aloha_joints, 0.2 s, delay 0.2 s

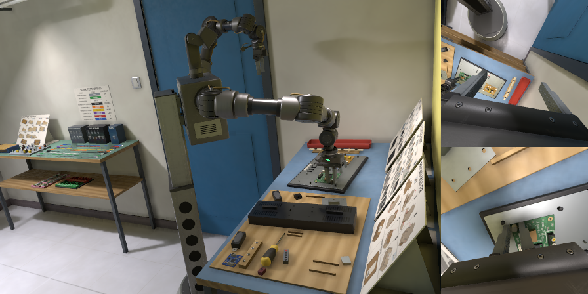R joints 83 30 -110 83 -66 -4 99, 552 -265 40, 1 0 -100, -70 71 0, 20. L joints 157 31 -130 109 -76 51 128, 430 289 510, 0 0 -100, 44 90 0, 110. Torso joints 812. Base. Camera -96 -1688 738, 11 95 -30, 98 -16 -15
[2.737, 0.547, -2.268, 1.905, -1.332, 0.892, 2.229, 1.00, 1.440, 0.521, -1.916, 1.446, -1.148, -0.067, 1.728, 0.18, 0.812, 0.000, 0.000, 0.000]

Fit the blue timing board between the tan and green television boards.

[2.738, 0.548, -2.266, 1.909, -1.331, 0.892, 2.233, 1.00, 1.504, 0.584, -1.876, 1.564, -1.221, -0.052, 1.802, 0.21, 0.812, 0.000, 0.000, 0.000]
